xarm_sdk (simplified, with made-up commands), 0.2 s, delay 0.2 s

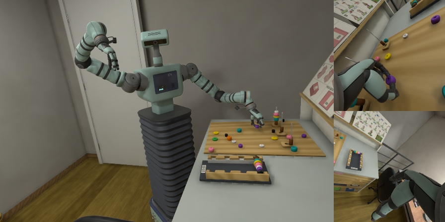R 339 -422 513, 0 0 -100, 100 0 0, 81, tips 13 -10 103, 18 89 104, 3 90 105. L 537 325 39, 0 0 -100, -100 1 0, 9, tips 15 -23 90, 15 -53 92, 5 -37 56. Base. Camera 1289 -704 565, -84 47 -29, 52 85 -13
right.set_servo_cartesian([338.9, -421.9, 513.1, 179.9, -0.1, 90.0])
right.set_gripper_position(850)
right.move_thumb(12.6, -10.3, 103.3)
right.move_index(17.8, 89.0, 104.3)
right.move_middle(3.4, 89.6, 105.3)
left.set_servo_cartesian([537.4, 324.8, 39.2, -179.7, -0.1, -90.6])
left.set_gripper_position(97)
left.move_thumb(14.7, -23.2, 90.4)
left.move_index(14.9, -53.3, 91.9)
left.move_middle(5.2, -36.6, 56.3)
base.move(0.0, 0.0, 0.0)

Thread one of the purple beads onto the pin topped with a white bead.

right.set_servo_cartesian([339.1, -421.6, 513.0, 179.9, -0.1, 90.0])
left.set_servo_cartesian([552.8, 388.1, 113.7, -180.3, -0.1, -90.6])
left.set_gripper_position(0)
left.move_thumb(14.5, -27.6, 88.0)
left.move_index(16.0, -46.2, 88.4)
left.move_middle(5.2, -36.7, 53.4)
base.move(-0.1, 0.0, 0.0)
